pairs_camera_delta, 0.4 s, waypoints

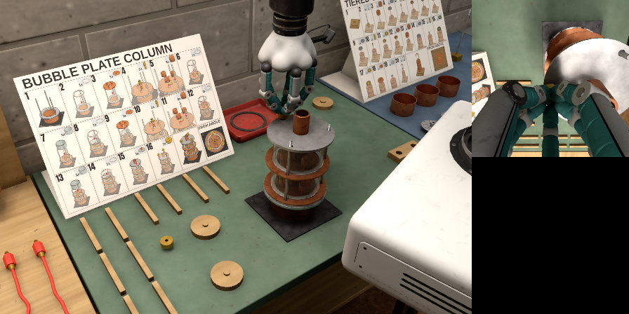R 93 -102 890, 0 80 60, -35 56 -75, 10, tips 0 -13 147, 12 -5 146, 8 10 146, -8 11 146, -13 -4 146. Base. Camera 679, 0 -80 -60

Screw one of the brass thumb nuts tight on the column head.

position x=+0 y=+4 z=+3 rotation rx=-0.3 ry=+40.0 rz=+29.4 grip=-1 thumb thumb_x=+0 thumb_y=+1 thumb_z=+0 index index_x=+1 index_y=+1 index_z=+1 middle middle_x=+0 middle_y=+0 middle_z=+0 ring ring_x=+0 ring_y=-1 ring_z=+1 little little_x=+0 little_y=+0 little_z=+0
